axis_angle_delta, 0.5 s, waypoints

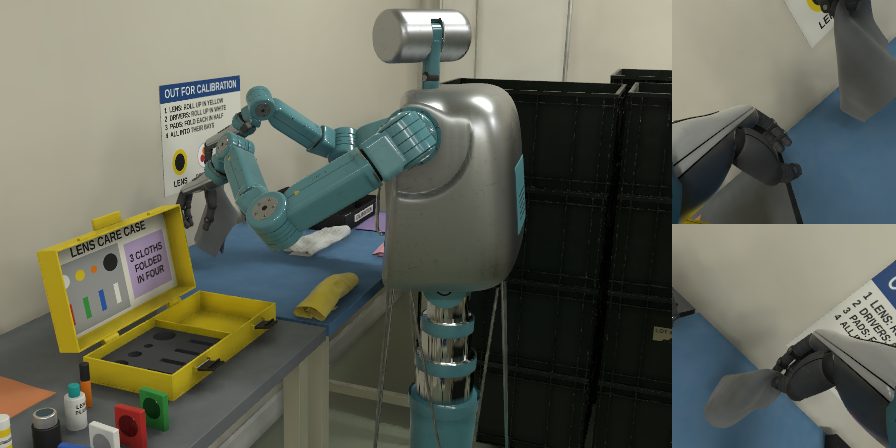R 625 -74 1059, 6 -1 -100, 100 -2 6, 0, tips 16 41 123, 24 56 125, 4 55 125. L 592 114 978, 6 -1 -100, -100 7 -6, 30, tips 15 -24 124, 21 -69 126, 4 -70 126. Base. Camera -279 1729 1462, 30 -92 -26, -95 -31 1

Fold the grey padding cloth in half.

right position: 0.2 0.0 0.6; rotation: 0.54 -0.50 -0.68 0.2; thumb: 0.2 2.3 -1.1; index: -0.4 -1.7 -0.8; middle: 0.1 -0.7 -0.4
left position: -0.1 0.0 0.0; rotation: -0.23 0.68 0.70 0.1; gripper: 4.0; thumb: 0.1 0.5 0.0; index: 0.0 -0.4 0.0; middle: 0.0 -0.4 0.0
base: 0.0 0.0 0.0
